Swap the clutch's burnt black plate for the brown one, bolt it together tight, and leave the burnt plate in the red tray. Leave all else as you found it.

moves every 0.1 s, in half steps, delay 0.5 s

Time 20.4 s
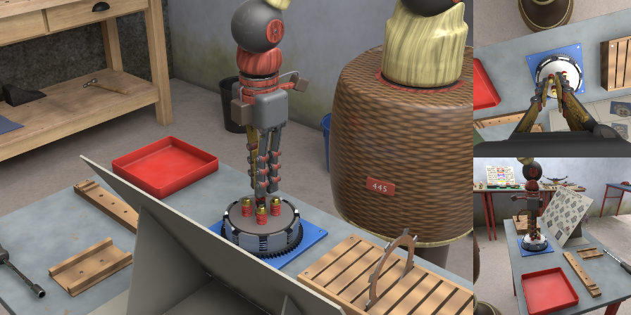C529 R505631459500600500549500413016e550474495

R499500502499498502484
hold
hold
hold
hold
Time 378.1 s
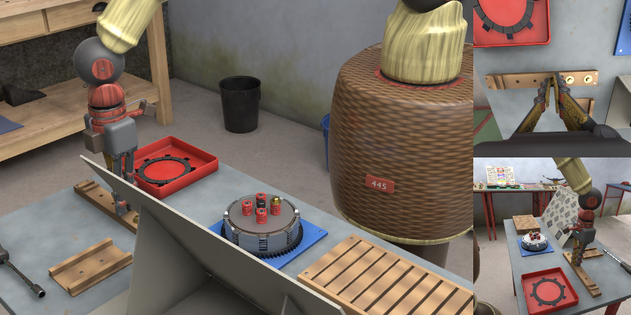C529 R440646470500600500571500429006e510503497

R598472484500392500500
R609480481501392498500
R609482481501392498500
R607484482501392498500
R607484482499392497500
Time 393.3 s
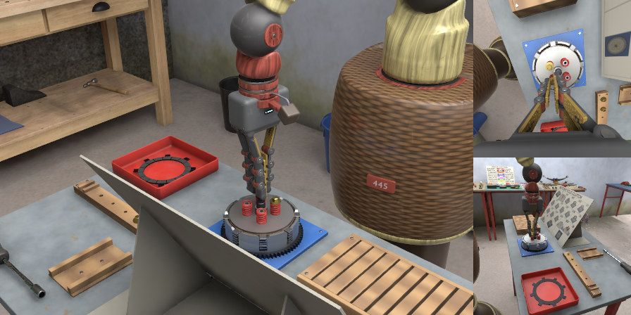C529 R505633460500600500413500452006e549475494

hold
hold
R501498503500500500510
hold
hold
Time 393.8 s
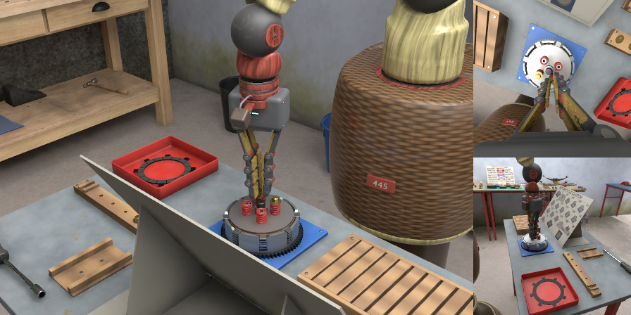C529 R505633459500600500407500537006e549475494

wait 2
R502498501
R500498500500492500500
R499490502500450500500
R499482502500406500500
R499484502500384500500
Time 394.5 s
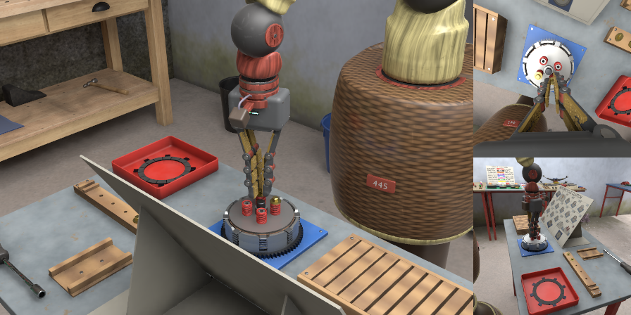C529 R505633459500600500407500538009e549475494

R501492503500380500500
R499496502498378499500
R499496502498378499500
R499496502498378499500
R501498503500378500500
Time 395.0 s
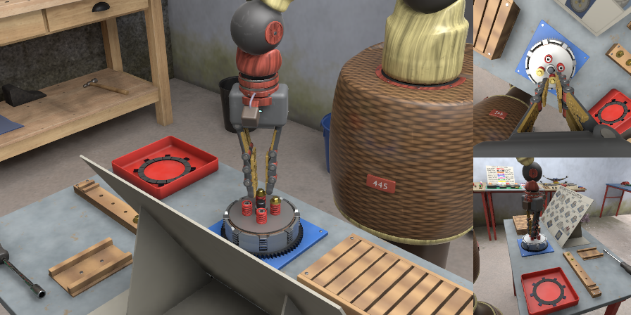C529 R505631459500600500400500505016e550474495

R501498503500378500500
R500498500500378500500
R500496500498380499500
R500496500498380499500
R501496503500378500500
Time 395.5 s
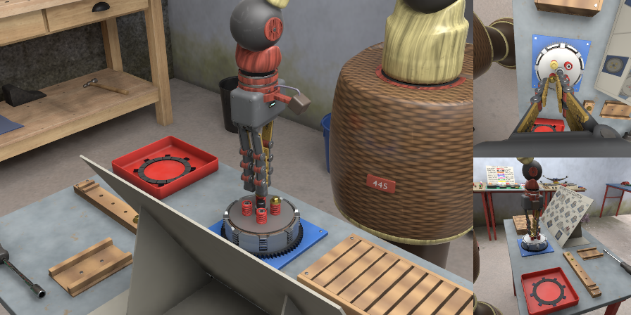C529 R505630460500600500449500414016e550473495

R501498503500378500500
R502498501500378500500
R500498500500378500500
R500496500498378499500
R502496501498378499500
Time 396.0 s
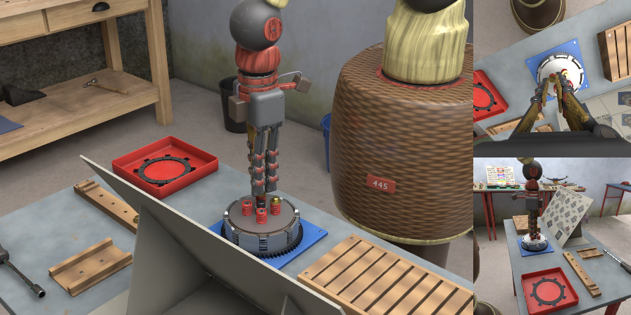C529 R505630459500600500552500415016e550474495

R501498503500378500500
R501498503500378500500
R502498501500380500500
R502498501498380499500
R504504501498378499500
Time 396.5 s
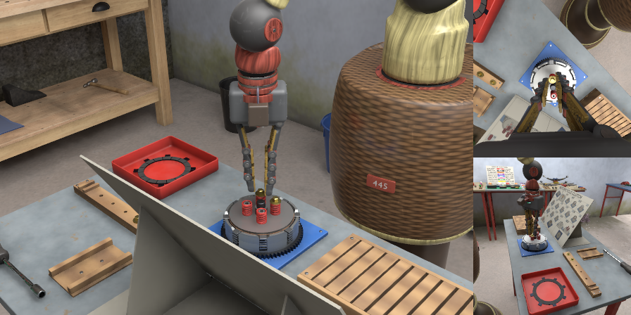C529 R505630459500600500600500508016e550474495

R502512501498386499500
R501510503500426500500
R501502503
hold
hold
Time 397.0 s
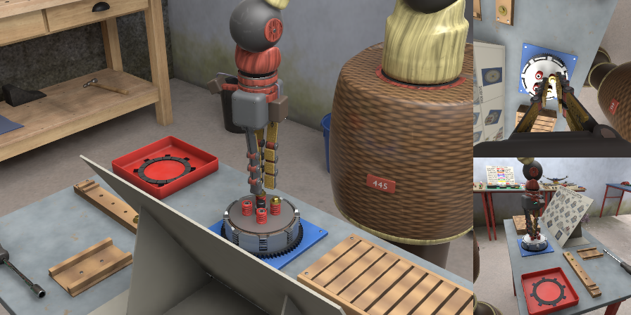C529 R505631459500600500539500592016e550474495

R502498501500500500484
hold
Re492496491
hold
hold
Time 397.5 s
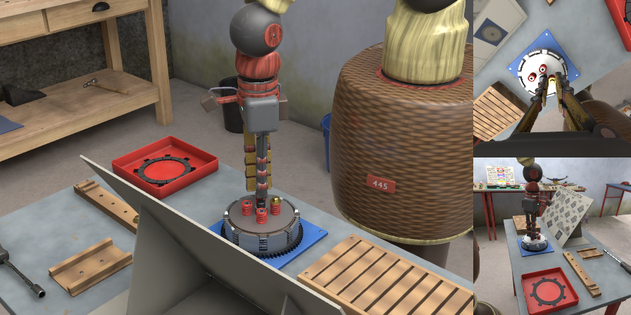C529 R505632459500600500486500599016e549475494

R501496503
hold
hold
R501496503500526500500
R499496502500574500500
R499496502499610502500
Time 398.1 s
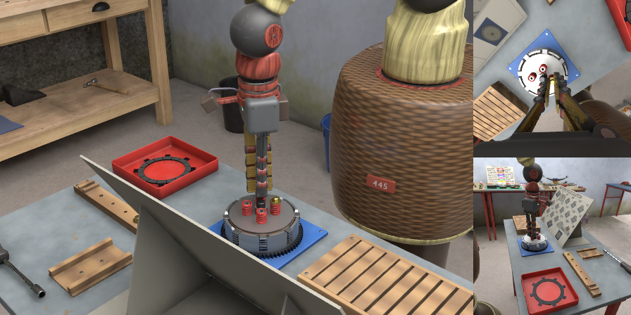C529 R505633459500600500486500599008e549475494

R499496502501622503500
R499496502502624501500
R499496502500624500500
R499496502500624500500
R501496503500624500500
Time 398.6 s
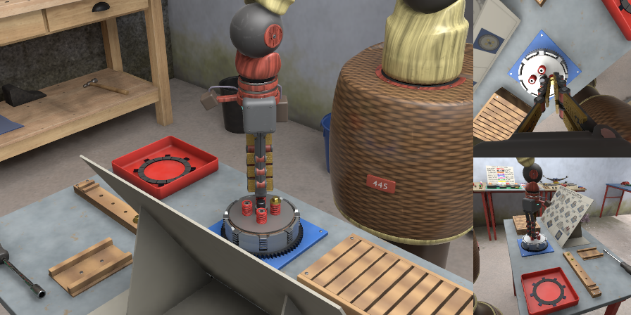C529 R505633459500600500509500600006e549475494

R501496503500624500500
R501496503502624501500
R501496503502624501500
R501496503500624500500
R501496503500624500500
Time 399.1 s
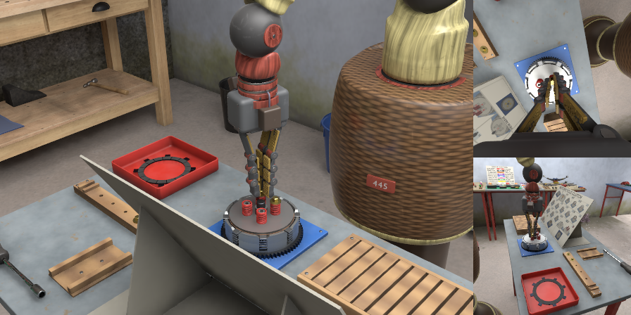C529 R505633459500600500593500537006e549475494

R501496503500624500500
R503496503502624501500
R503496503502624501500
R504496501502624501500
R502496501500624500500
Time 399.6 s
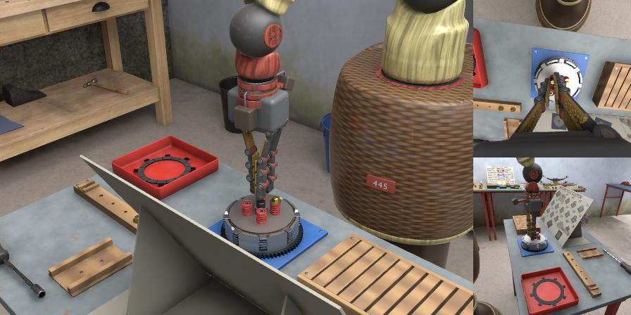C529 R505633460500600500574500433006e549475494

R502496501500624500500
R502496501500624500500
R502496501501624503500
R502496501502624501500
R502496501500624500500
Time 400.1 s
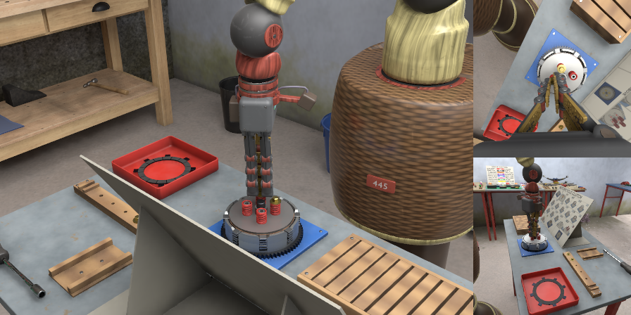C529 R505633460500600500473500404006e549475494

R500496500500624500500
R500496500502598501500
R500496500502550501500
R501496503
R501496503499502502500
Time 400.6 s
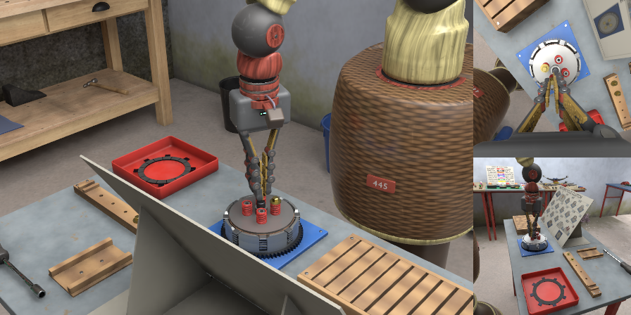C529 R505633459500600500402500481006e549475494

hold
hold
R501496503500500500511
hold
hold
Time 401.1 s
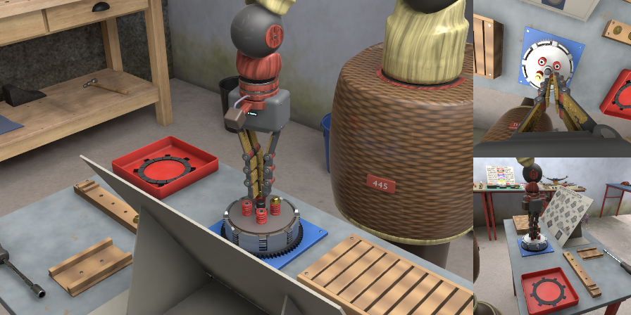C529 R505633459500600500411500546006e549475494

hold
hold
hold
R500488500
R497472501
R478468503500476500500
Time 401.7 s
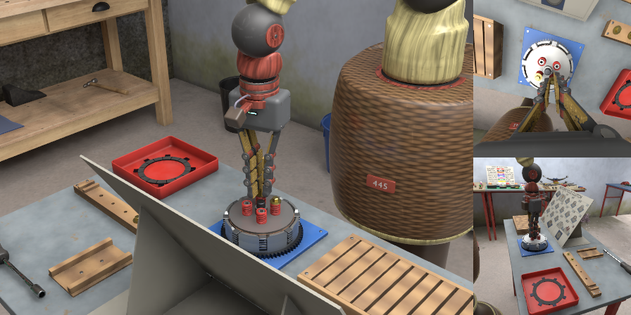C529 R505633459500600500411500546011e549475494

R448482506500434500500
R418498507501400498500
R401508507501388498500
R396510508500388500500
R398510511497388501500
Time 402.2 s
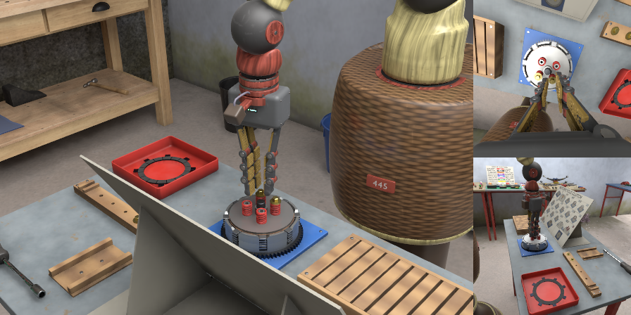C529 R505630459500600500411500546017e550473495

R399506511497386501500
R400506509499386502500
R401508507499386502500
R403508506499388502500
R418514507499388502500
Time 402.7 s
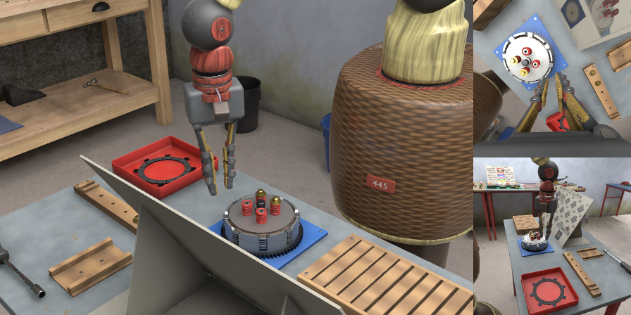C529 R484630460501600500405501468017e539478495

R437522505499386502500
R463534505499386502500
R483540501497388501500
R498542499497412501500
R503536499499454502500
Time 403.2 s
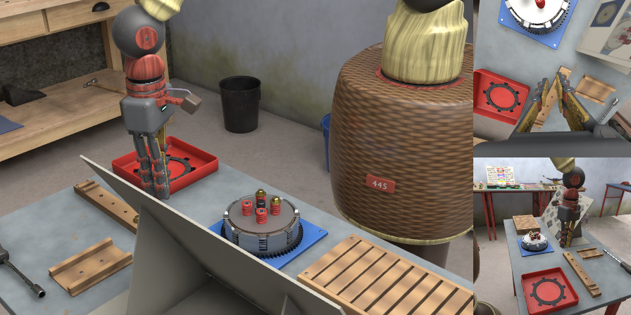C529 R458633462501600500477500403017e523489495

R504528501
R504520501
R504510501
R502502501499500502500
hold
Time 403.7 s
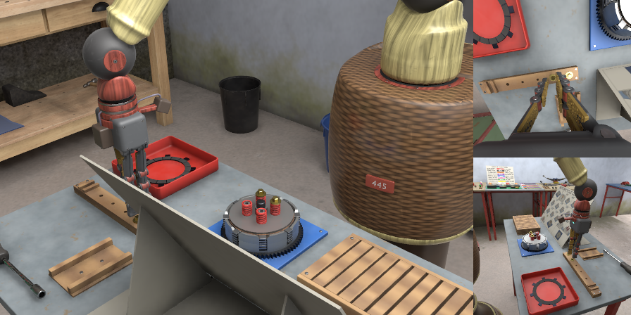C529 R447643463501600500566499425017e515498494

hold
R504502501500500500483
hold
hold
hold
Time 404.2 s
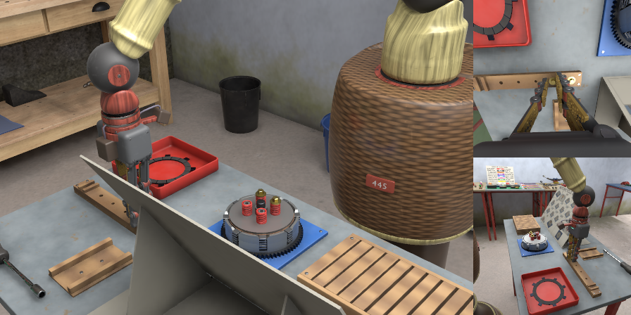C529 R447647463500600500570500429017e513501493

hold
hold
hold
R501500503
hold
hold
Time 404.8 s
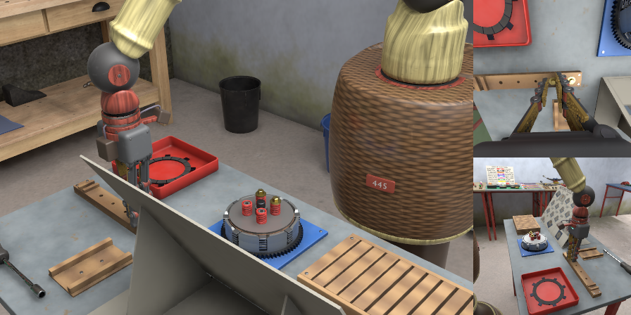C529 R448647463500600500571499429015e513501493

R501498503
R501488503
R501476503
R501462503
R501450503501494503500
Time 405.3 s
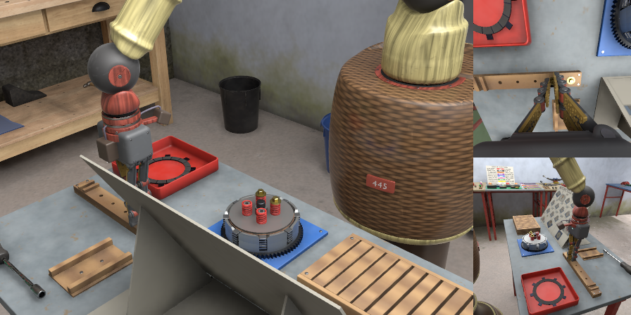C529 R448647463500600500571500429007e513501493

R506436502500458500500
R514426496500420500500
R544436487500398500500
R577456477500394500500
R597474473501392498500
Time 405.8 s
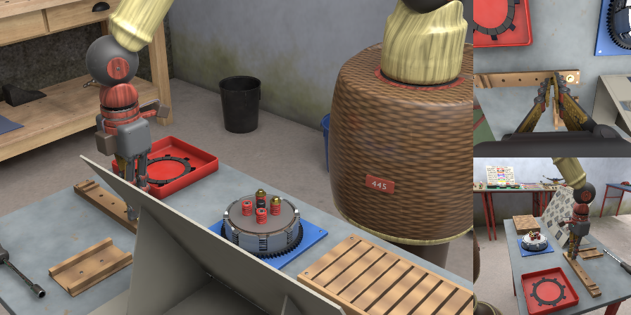C529 R447643463500600500571500430006e514499493

R600478472501392498500
R600482472501392498500
R597484473499394497500
R599484474499394497500
R599482474499392497500
